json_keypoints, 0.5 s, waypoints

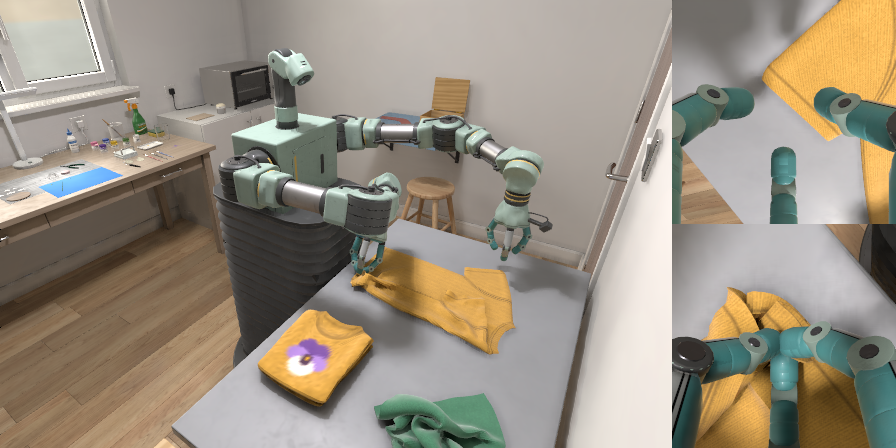R 317 -65 809, 0 -53 -85, -26 82 -51, 1, tips 0 -9 144, 7 1 142, -7 4 143. L 643 159 866, 0 0 -100, 19 -98 0, 44, tips 0 30 147, 26 -15 146, -26 -15 146. Base. Camera 789 -846 1483, -50 71 -50, 82 57 -2
{"right": {"points": [317.4, -1.7, 910.4, 320.0, -73.8, 814.0, 314.8, -56.9, 803.4], "thumb": [0.0, -9.3, 143.7], "index": [7.2, 0.7, 141.9], "middle": [-7.2, 4.4, 143.2]}, "left": {"points": [643.1, 159.2, 985.8, 649.4, 127.6, 865.9, 637.2, 190.0, 865.6], "thumb": [0.0, 29.8, 146.8], "index": [25.6, -14.9, 146.4], "middle": [-25.7, -15.2, 146.2]}, "base": [0.0, 0.0, 0.000]}

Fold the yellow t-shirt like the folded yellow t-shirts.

{"right": {"points": [316.4, 4.6, 914.2, 324.5, -83.9, 827.2, 307.8, -29.8, 795.0], "thumb": [0.0, -30.9, 146.8], "index": [27.2, 16.0, 146.6], "middle": [-27.3, 15.7, 146.5]}, "left": {"points": [643.0, 159.0, 985.9, 649.3, 127.2, 866.1, 637.1, 190.0, 865.8], "thumb": [0.0, 30.0, 146.8], "index": [26.0, -14.9, 146.3], "middle": [-25.6, -15.3, 146.4]}, "base": [0.1, 0.0, 0.000]}
